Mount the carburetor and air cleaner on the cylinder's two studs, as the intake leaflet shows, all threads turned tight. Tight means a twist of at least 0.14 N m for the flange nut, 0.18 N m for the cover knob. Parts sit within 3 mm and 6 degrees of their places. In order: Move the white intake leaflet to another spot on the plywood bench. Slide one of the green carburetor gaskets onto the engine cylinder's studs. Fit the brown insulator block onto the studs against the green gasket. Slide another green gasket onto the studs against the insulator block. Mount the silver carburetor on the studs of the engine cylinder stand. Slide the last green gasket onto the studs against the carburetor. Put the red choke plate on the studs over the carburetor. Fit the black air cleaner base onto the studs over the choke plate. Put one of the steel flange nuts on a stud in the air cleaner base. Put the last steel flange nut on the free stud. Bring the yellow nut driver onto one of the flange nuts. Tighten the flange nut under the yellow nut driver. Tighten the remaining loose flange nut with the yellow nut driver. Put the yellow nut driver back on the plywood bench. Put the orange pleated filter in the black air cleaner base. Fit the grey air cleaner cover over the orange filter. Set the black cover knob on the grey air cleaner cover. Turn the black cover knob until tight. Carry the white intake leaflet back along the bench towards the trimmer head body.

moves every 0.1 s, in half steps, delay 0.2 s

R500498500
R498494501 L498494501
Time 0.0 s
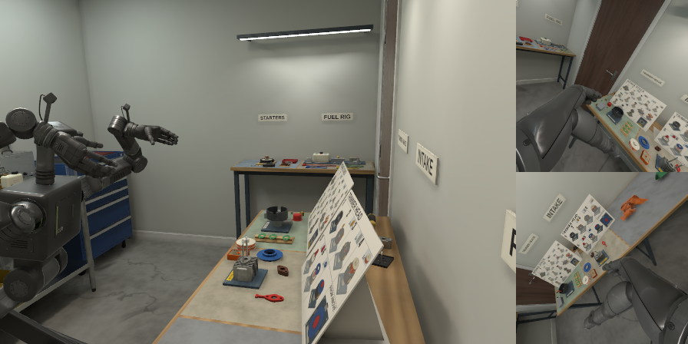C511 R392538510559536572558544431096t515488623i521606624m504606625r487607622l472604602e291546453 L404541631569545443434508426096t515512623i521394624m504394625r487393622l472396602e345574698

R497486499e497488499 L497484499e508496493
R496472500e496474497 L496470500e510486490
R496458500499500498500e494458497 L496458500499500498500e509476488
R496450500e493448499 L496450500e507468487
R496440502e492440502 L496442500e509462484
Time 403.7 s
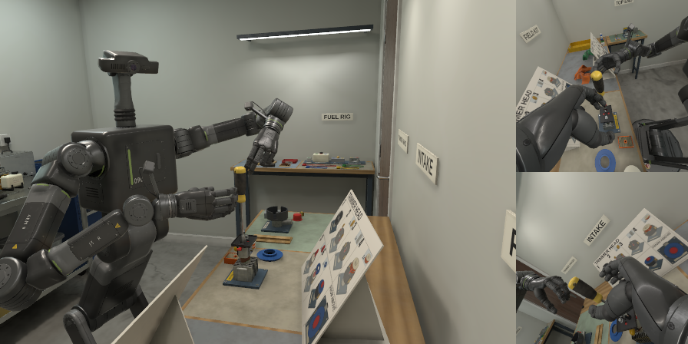C511 R479560483551502586586499449061t515509624i521585626m504584625r488585621l472587609e368595428 L498554529454589498497500600054t515488625i524418626m507418625r490459566l479461559e498526628

L520526519498460513500
R501500502500502500500t500504500i500498500m500497500r500497500l500497500 L521526518497460511500
R507502512500508500500t500505500i500496500m500496500r500495500l500495500 L523528517497458511500
R516506525500514500500t500505500m500496500 L523528517495458512500
R529504544500518500500t500501500i500501500m501500500 L523530517494460510500
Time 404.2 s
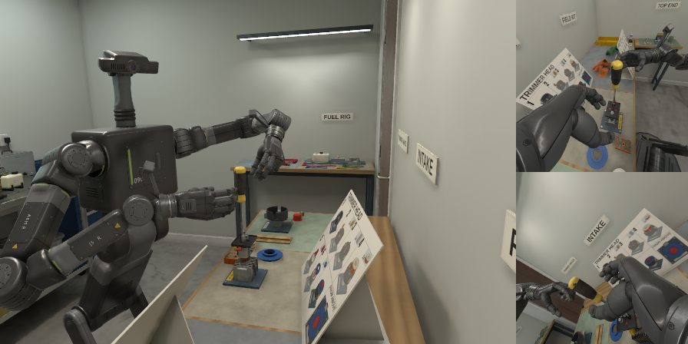C511 R479560484552502586586499448058t515510624i521584626m504583625r488583621l472585609e369597430 L503561533448583480465500594054t515488625i524418626m507418625r490459566l479461559e492530638

R541502553500520500500t500508500i500497500m500498500 L524530519493460508500
R543500558500516500500t500501500i500498500m500499500 L523532517493460508500
R540500551500512500500t500506500i500496500m500498500r500496500l500496500 L525530516491458509500
R525500532t500501500m500498500r500498500l500497500 L523532513491460509500
Rt500506500i500493500m500493500r500493500l500492500 L525532512491460509500
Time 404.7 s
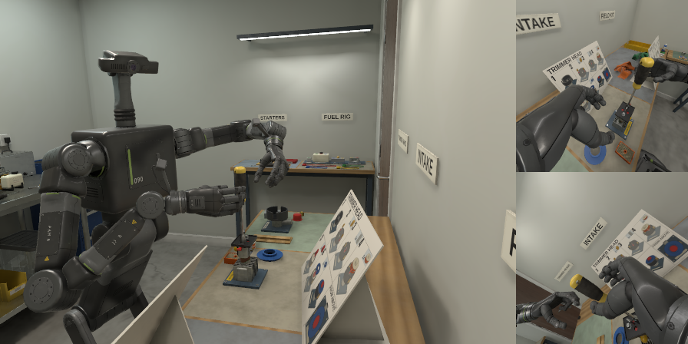C511 R488561494562502578578499438048t515517624i521580626m504579625r488580621l472582609e383613452 L509568536452577459436500577054t515488625i524418626m507418625r490459566l479461559e484535646

R499498498t500510500i500489500m500488500r500489500l500489500 L524532510490460508500
Rt500510500i500487500m500488500r500488500l500487500 L524534510490458508500
Rt500510500i500486500m500488500r500488500l501488500 L526534511489458506500
Rt500505499i500496499m500499500r500495500l501497500 L526536511489458506500
Rt502521493i499491496m500498498 L528536510489458504500
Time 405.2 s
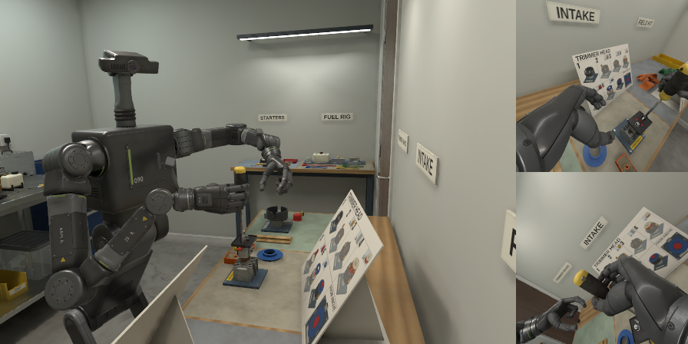C511 R490562497564502577577499436029t515524625i521569626m504568626r488567622l472567609e385614455 L516576539464570439414500551054t515488625i524418626m507418625r490459566l479461559e478539652

Rt504536485i499485493m500495496r500498499 L527536508489460504500
Rt505539483i499480493m500492496r500495498 L526534506489460504500
Ri500477492m501489496r500493498l500499500 L524534507489462504500
Rt504535485m501488496l500498500 L526534506489460501500
Ri499476492r501493498 L526534506488460500500
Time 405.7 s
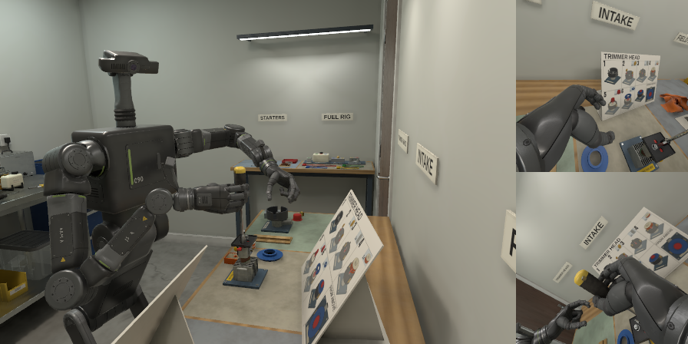C511 R490562497564502577577499436026t515528624i521569625m504568625r487566622l473566609e385614455 L523584541484563424402500521054t515488625i524418626m507418625r490459566l479461559e476540653

Rt504536484 L520522503490470499500
hold
hold
R499498498
hold
